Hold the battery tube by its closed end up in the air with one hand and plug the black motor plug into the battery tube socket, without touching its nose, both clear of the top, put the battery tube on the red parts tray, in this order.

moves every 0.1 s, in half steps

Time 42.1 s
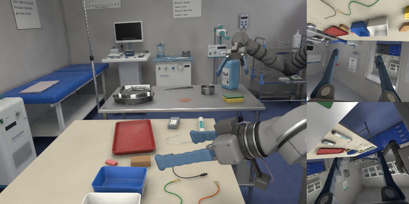C519 R591565538461553425583485446124e689571585 L508570373430540559435500424124e619591355

R500500500500500500460 L500500500500500500460
R494504492504502502460 L496500508492500500460
R483510479512504505460 L491500519480500503460
R468518462525508509460 L482500535464500504500
R455524447535510512460 L477500549448500507460
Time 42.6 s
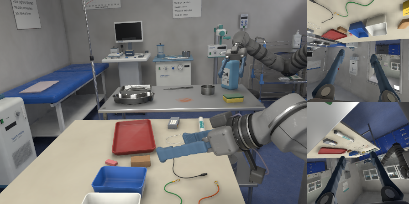C519 R589566535459557429582490444084e688571584 L506571376429544555436492424089e619590354

R444532435543512514461 L475504560436504506460
R440534429547512515500e433502490 L480508565428508504460e467444442
R440538429549510515500e419498487 L484512565424512502460e452428433
R440538431549508513500 L490516565422518501460e438410428
R442538433549506511500 L496520562422524499460
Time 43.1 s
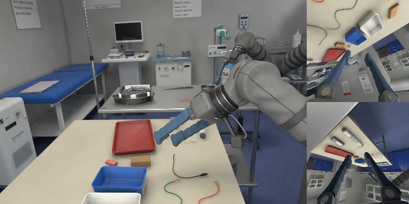C519 R575575519448574457577519440045e673571583 L502573391431566529431452446036e611578342

R446540435547504509500 L501524558424528494471
R450540439544500505500e393450490 L509528556425534492500
R452542441542498502500e391430494 L515532551429538490500
R455544445540496500500e391416492 L521536549433544488500
R457546448536492498500e395414486 L525540545435546486500
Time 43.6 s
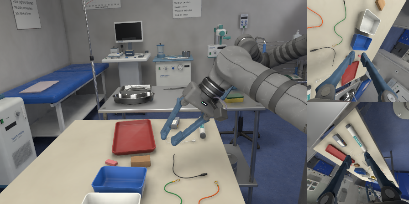C519 R564584506446582481577539450045e650560581 L505579402439579507421439496020e592552331

R461548452532490496500e401414478 L533544542439550484500
R463548454528488492500e406416471 L539546542443554481500
R465548456525486490500e414424465 L544550537447558479500
R468546460523484491500e423434458 L548554533449562479500
R470548462519482489500e433446456 L552556531453564479500
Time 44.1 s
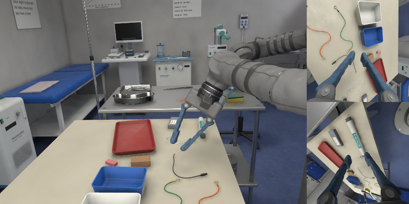C519 R556594497452588493584543466045e631544574 L513590410449586495424459551020e574531333

R474548463515482489500e441454455 L556558529455566479500
R476548467513482487500e451468457 L560560527461564478500
R480544471511482487500 L559560523465564480500
R482538475507484488500 L555552517471556482500
R487532481505486490500 L547544513477548485500e469470524
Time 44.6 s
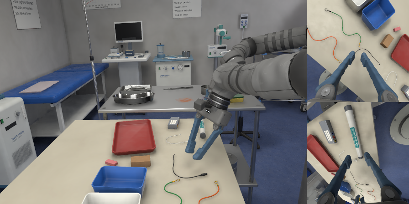C519 R552603491461592496590538479045e620538566 L524601414458590491450485585020e563521340

R489524487502488494500 L537534510483536489500e475472519
R493518490502492496500 L524522507490524493500e483478515
L514514503496514494500e490488509
L506506502498506496500e496494502
Le500498500
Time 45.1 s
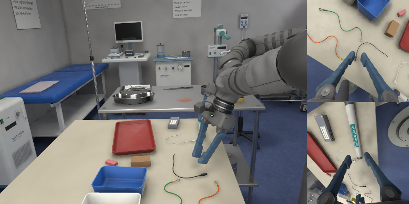C519 R550606489464593495592535485045e618538563 L529605415461592491465494594020e559517343

hold
hold
R498504500500500494500 L500506500500502498500
R496508500501500488500 L502514502498504496500
R492514498503500478500 L502524502498506494500
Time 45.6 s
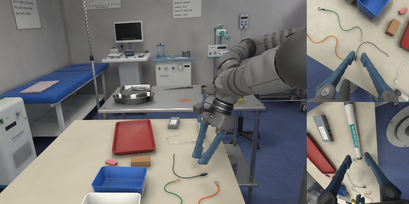C519 R550607489468595495594531485045e618538562 L529607416462592491467496594020e559516344

R490518499504500472500 L504530502496508492500e475472525
R488522499506500466500 L504536502496510492500e472466532
R488524497506500464500 L504538502496510492500e466462538
R488528497506500464500 L502540502498506494500e466464542
R488534497506500468500 L502540502500504496500e468470542
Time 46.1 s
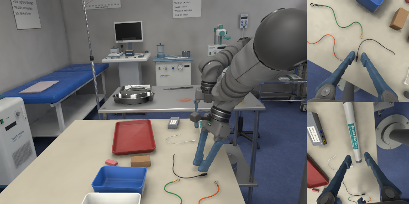C519 R548612489492600499599507485045e610536551 L530614416466594490472500596020e552509351

R492538498503500478500 L502536500e474478536
R496538498501500488500 L500528502e480484529
R500532500 L500520500500500498500e483488523
R500524500 L500516502e485490521
R500516500 L500514500e487490519
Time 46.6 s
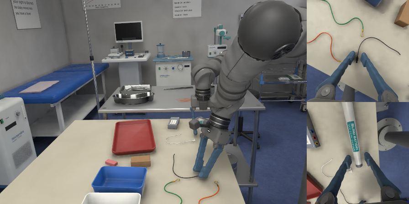C519 R547619489500600500599500485045e608538543 L530620416467594490472500596020e548505358

R500510500 L500512500e489490519
L500508500e493492512
Le496496506
hold
hold
R500500500500500500460 L500506498500500500490
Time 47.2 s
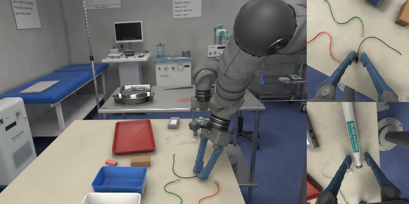C519 R547620489500600500599500485045e608539543 L530621416467594490472500596020e546504360

R500500500500500500460 L500506498500500500490
R500500500500500500460 L500508498500500500490
L500508500500500500493
L498506500500500500495
R498500500500500500466 L498506500500500500495
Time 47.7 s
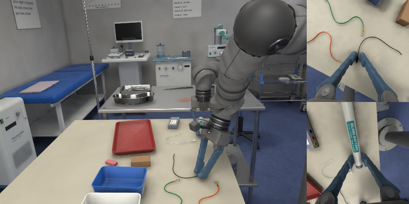C519 R547620489500600500599500485024e608539543 L530621416467594490472500596010e546504360

L498506500500500500495
hold
hold
hold
R500500500
hold
hold
L500500500
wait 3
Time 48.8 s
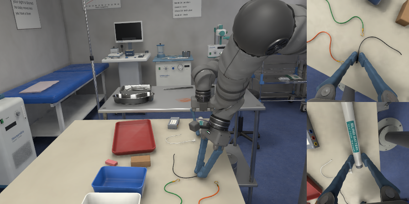C519 R547620489500600500599500485024e608539543 L530621416467594490472500596005e546504360

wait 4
R500496500 L500502500
R500490500 L500504498
R496480500500508500500
R492474502500520500500
R484470505502542500500 L500502498
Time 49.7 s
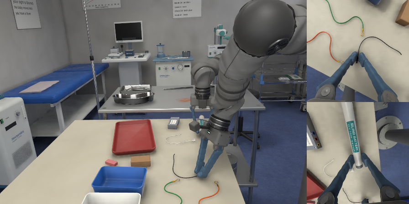C519 R546617489500600499598500479024e608538544 L530621416467594491472500596005e546504360

R477472509502564500500 L500498498
R471478512502582500500 L500480500
R467486512502594500500 L500458502500498500500
R469494512502600500500 L503440512502490498500
R471496512502600502500e499522482 L507436522506480496500
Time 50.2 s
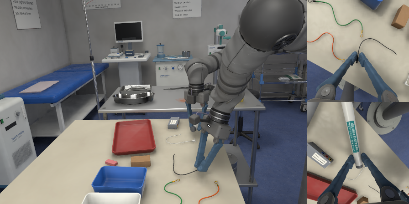C519 R540613491501600500567500425024e606538541 L530614417468594490470500595005e548501358

R477498511502600502500 L510450535508468494500
R481500513502602502500 L515470543510460491500
R485500511500602500500 L517486549509456489500
R491500511500602500500 L517492551511454489500e471490548
R496498508500602500500e502506500 L515494553511454489500e473484552
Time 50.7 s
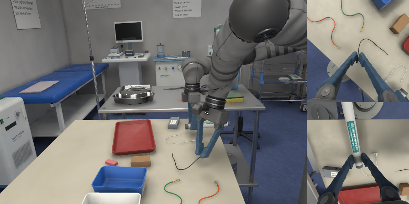C519 R536613493500600500506500400024e607542538 L533609425476596489446496584005e545498364

R502500508502602500500e504506506 L515494553513454489500e477486547
R506498508500600500500e503498512 L515496551513452489500e479482547
R512500507500600500500e507502516 L517494551513452489500e483484545
R518498507500602498500e507504520 L517494551511454489506e483480547
R524500507500602498500e509504523 L515494553512454491500e486482543
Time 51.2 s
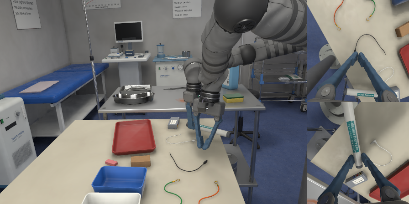C519 R538614495499600500437500422024e608543541 L537607436487599491420495560001e540494375

R522500505500586498500e509506521 L513494545512460491500e490484537
R516500503500554498500e507504514 L508496530e495490520
Re504504506 Le498496508
L502500504
hold
